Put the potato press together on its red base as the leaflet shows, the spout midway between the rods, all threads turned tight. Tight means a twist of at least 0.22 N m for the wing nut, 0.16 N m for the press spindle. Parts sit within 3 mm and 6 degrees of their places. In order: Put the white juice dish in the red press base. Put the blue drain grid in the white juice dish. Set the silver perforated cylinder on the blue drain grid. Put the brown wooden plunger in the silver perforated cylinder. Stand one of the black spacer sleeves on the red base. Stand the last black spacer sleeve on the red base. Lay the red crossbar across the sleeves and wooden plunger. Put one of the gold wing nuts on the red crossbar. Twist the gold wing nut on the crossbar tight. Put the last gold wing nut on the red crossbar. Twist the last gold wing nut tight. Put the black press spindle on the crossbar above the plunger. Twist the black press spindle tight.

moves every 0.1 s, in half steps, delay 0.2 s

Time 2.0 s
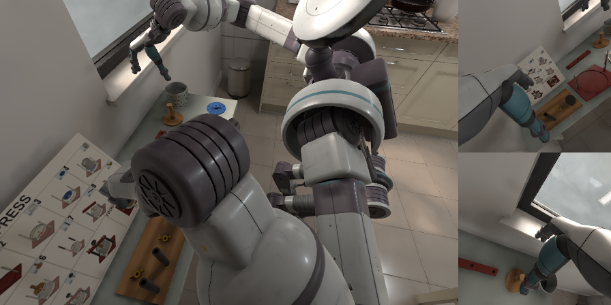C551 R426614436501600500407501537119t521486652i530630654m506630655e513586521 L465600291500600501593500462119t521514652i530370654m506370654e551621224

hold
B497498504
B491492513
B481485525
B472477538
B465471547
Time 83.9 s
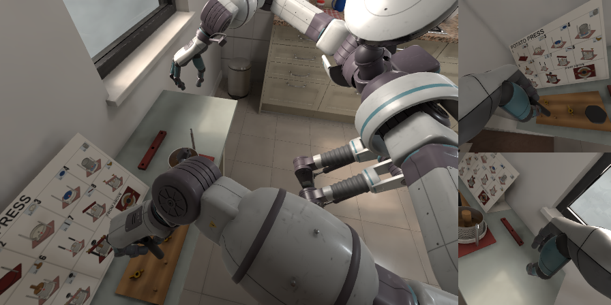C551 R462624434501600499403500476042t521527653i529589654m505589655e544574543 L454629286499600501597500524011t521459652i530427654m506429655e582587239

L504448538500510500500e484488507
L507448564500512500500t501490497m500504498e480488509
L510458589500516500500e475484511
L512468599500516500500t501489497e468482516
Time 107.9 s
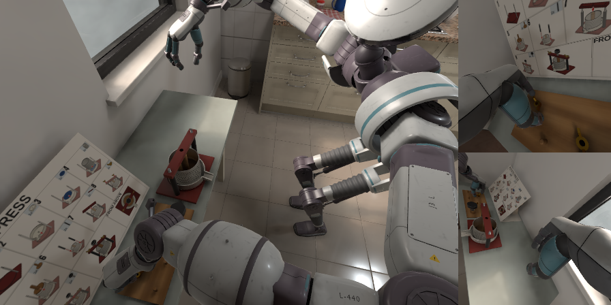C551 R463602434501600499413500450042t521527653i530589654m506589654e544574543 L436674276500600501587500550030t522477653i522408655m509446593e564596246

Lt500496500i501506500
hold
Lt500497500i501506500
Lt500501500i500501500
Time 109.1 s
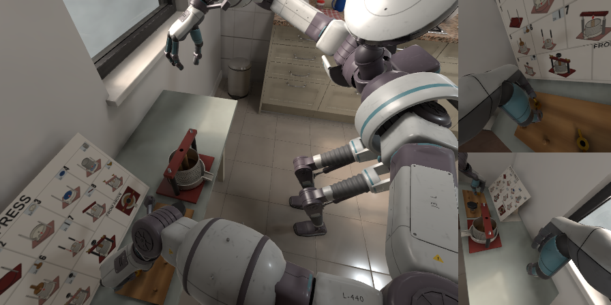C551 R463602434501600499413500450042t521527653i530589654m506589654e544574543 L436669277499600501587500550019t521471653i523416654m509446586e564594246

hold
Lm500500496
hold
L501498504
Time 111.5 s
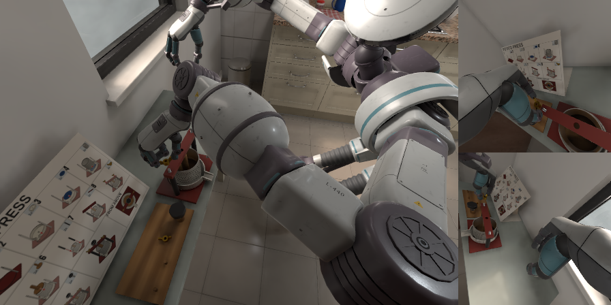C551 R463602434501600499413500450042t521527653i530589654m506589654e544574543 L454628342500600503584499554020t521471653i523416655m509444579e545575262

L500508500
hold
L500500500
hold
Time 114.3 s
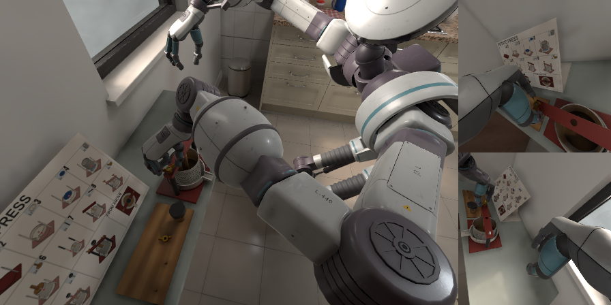C551 R463602434501600499413500451042t521527653i530589654m506589654e544573543 L454636342500600502584499554029t521476653i522409655m509445581e544578262

L510496493i500501500m500500506
L521496487499500501500m500499504
L528496489m500499502
L525498500
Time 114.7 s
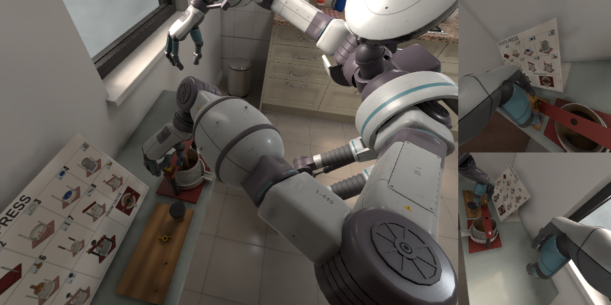C551 R462602434501600499413500451042t521527653i530589654m506589654e544573543 L455636341500600502584499554029t521476653i522407655m509446591e546578260

L503498514m500500501
L480500528499498499500
L478502545499496499500
L493502558500496500500e459496538
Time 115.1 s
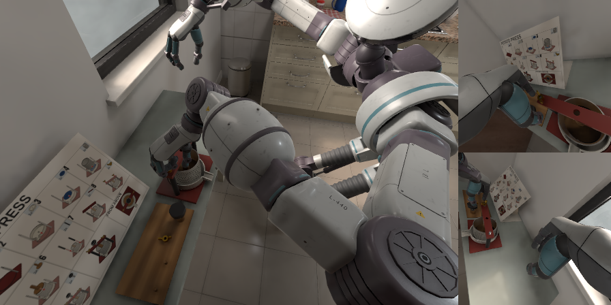C551 R463602434501600499413500450042t521527653i530589654m506589654e544573543 L458635342499600501584500554029t521476653i522408655m509446592e545577262

L524500552500496500500
L551500534500494500500
L558498495500494500500
L548500460501496499500i500504499
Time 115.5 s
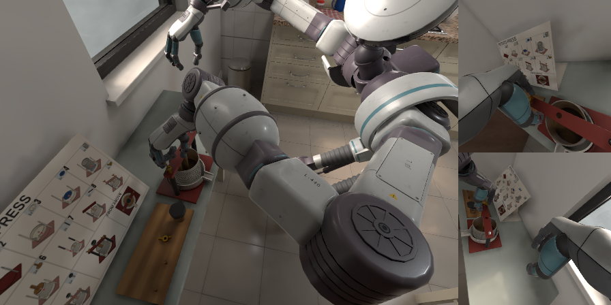C551 R462602434501600499413500451042t521527653i530589654m506589654e544574543 L459636352500600501582499557030t521476653i521405655m509446593e539576267

L514502441501494499500
L477502441e523516477
L448504468499494499500
L435504503499494499500i499497500
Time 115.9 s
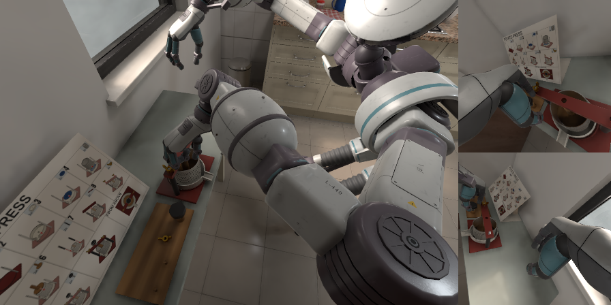C551 R463602434501600499413500450042t521527653i530589654m506589654e544574543 L466635344500600502580499560027t521476653i522411654m509446593e546577261

L452502543500494500500
L481500562500494500500i499496500
L521500558499496501500i499498500e468494536
L551498537499496501500i500500501e490502510
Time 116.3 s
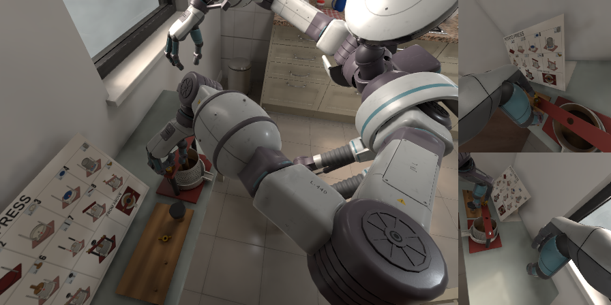C551 R462602434501600499413500450042t521527653i530589654m506589654e544573543 L455636347501600502577498564029t521476653i522407654m509446593e538575268

L561500498500496500500i500503500e518504479
L549498464501494499500i500505500
L518502442501494499500i500505500
L481502439500494500500
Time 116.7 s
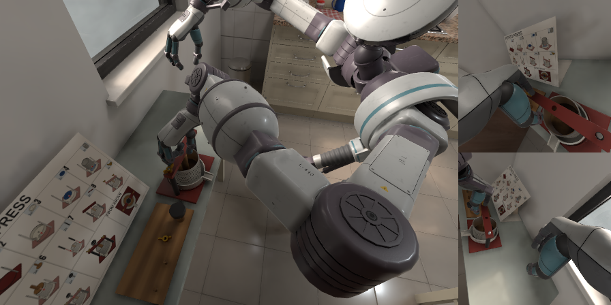C551 R462602435501600499413500451042t521527653i530589654m506589654e545573543 L464636351500600501575499566030t521476653i522405655m509446593e540576266

L449502466500494500500
L435504500499494499500e469502528
L449504540499494499500i499497500e454500544
L478502562500494500500i499497500e452494551
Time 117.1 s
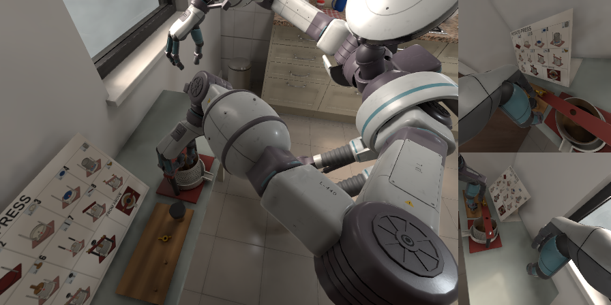C551 R463602434501600499413500450042t521527653i530589654m506589654e544573543 L460636342500600502572499569027t521476653i522411655m509446593e541576266

L517498559i499498500e470494533
L548498539499496501500
L561498501500494500500
L552500467500494500500i500504499
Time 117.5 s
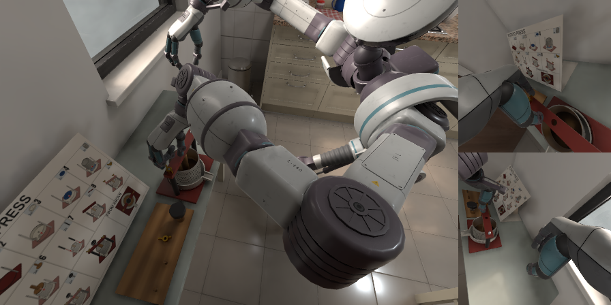C551 R462602435501600499413500451042t521527653i530589654m506589654e544573543 L457636353501600501570499572031t521476653i521404655m509446593e534575273

L520502443501494499500i500504499
L484502439501494499500e528510469
L450502462501494499500e501510496
L435504495500494500500e473502527
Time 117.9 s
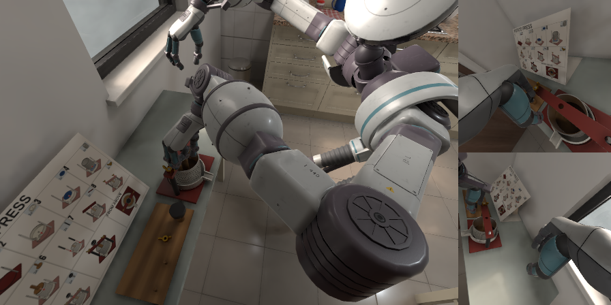C551 R463602434501600499413500451042t521527653i530589654m506589654e544573543 L465636346500600501567499574028t521476653i522410654m509446593e540576266

L448502536497494500500i499497501e455494548
L475500560499496501500i499497501e454494553
L516500561500496500500
L547498544500496500500
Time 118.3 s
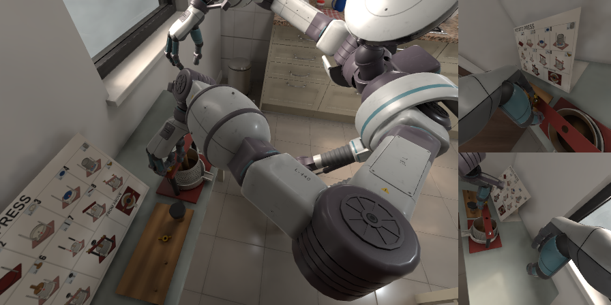C551 R462602434501600499413500450042t521527653i530589654m506589654e544574543 L454637347501600501563499577029t521476653i521407655m509446593e533576274

L561500504500494500500i500503499e516476490
L552500467500494500500i500505499e535472470
L522500443500494500500e539488460
L487500439500494500500e528502469
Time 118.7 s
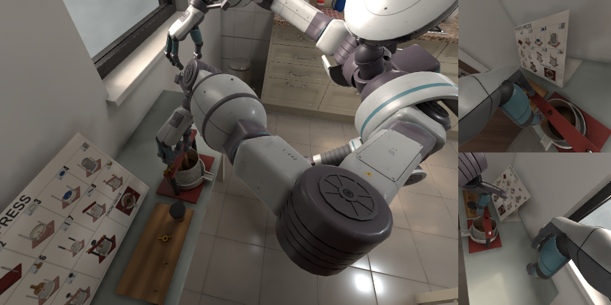C551 R462602435501600499413500451042t521527653i530589654m506589654e544574543 L463637353500600501561499579029t521476653i522407655m509446593e535572273

L459504456e507508490
L448504485501496499500
L453502510500496500500i499497500
L468500524
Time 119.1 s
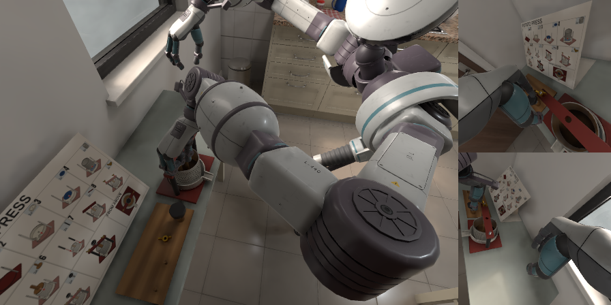C551 R463602434501600499413500450042t521527653i530589654m506589654e544574543 L460637343500600501558499581028t521476653i522410654m509446593e538572270

L482498524499498501500i499498500
L493498516500498500500t500499500i500499500
L506498497t500496500i500500501
L513498479t500494500i500501500
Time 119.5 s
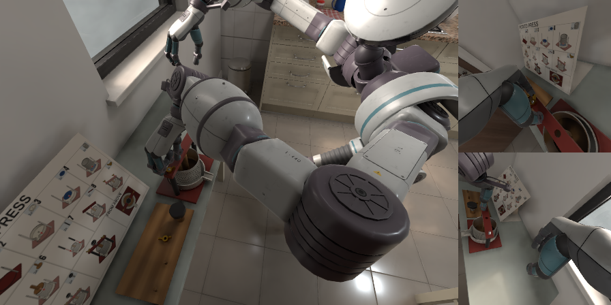C551 R463602434501600499413500451042t521527653i530589654m506589654e544574543 L454637347500600501556499583030t521476653i521405655m509446593e533571275

L507500473t500491500i501500500
L497504477t500490500i500499499
L493504487t500499500i501506500
Li500501500
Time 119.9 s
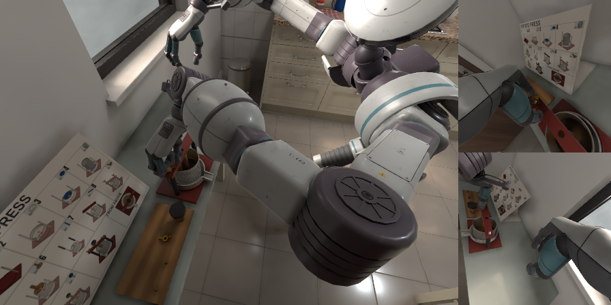C551 R463602434501600499413500450042t521527653i530589654m506589654e544574543 L455637343500600501556499583023t522469653i522405655m509446593e536571272

Lt500501500i500504500
Lt500497500i500505500
Lt500497500i501509500
Lt500497500i501511500
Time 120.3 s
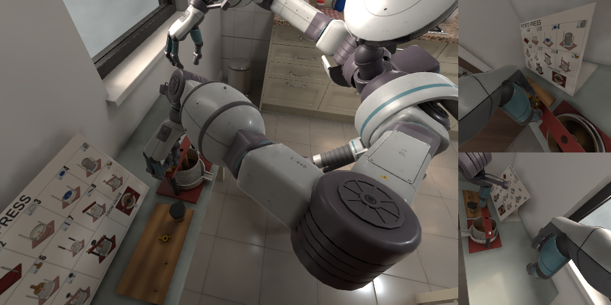C551 R463602434501600499413500451042t521527653i530589654m506589654e544574543 L454637342501600501556499583021t521468653i522408655m509446593e536572272

Lt500497500i501505500
Li501505500
Lt500499500
Lt500492498i501510498m500500497
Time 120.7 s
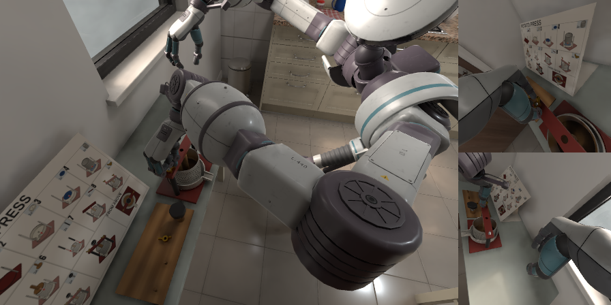C551 R463602434501600499413500450042t521527653i530589654m506589654e544574543 L454637342501600501556499583012t522464653i523418655m509446593e536572272

L500500500500504500500t500499500i500501500m499500500
L500500500500532500500t500497499i500503499e521508476
L500500500500566500500t501494498i501506498m500500498
L503500497500584500500t500491498i501510498m501500496e562522435
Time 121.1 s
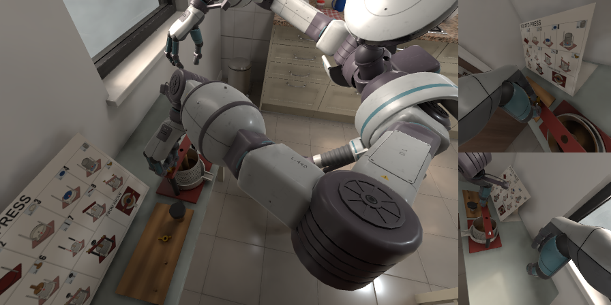C551 R463602434501600499413500450042t521527653i530589654m506589654e544574543 L454637342501600501559499581005t522460652i524423654m508446591e538572270

L503498497501590501500t500490498i501510498
L501498499501590501500t499491498i501509498m500500496
L500500500501590501500t498494498i501507498m500500496e563532445
L499500499503588500500t497497499i501505499m500500496
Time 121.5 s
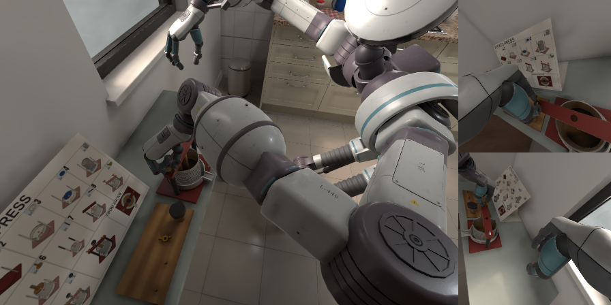C551 R463602434501600499413500450042t521527653i530589654m506589654e544573543 L454637342501600500594499534001t524457652i524425654m509446588e550576258

L499500499503586500500t496500500i500502499m500500496e547508467
L499500499503582500500t495501500i500501499m500500496
L500500500503576500500t496502500i500501500m500500499
L499500501503566500500i500501500m500500502
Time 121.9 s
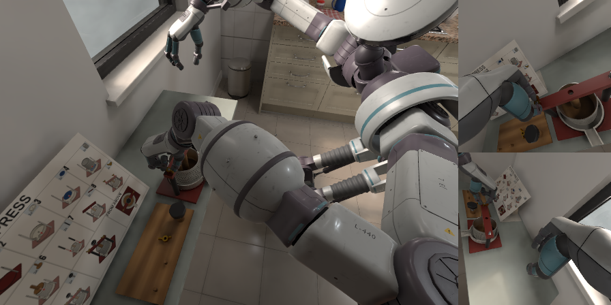C551 R463602434501600499413500450042t521527653i530589654m506589654e544574543 L454637342500600500596500473003t526458652i524423654m509445583e559579251

L499502501503558500500t494503500m500500504
L500502503501546499500i500501500m500500505
L500502503501534499500m500500504
L501502504501522499500t492502501m500500504
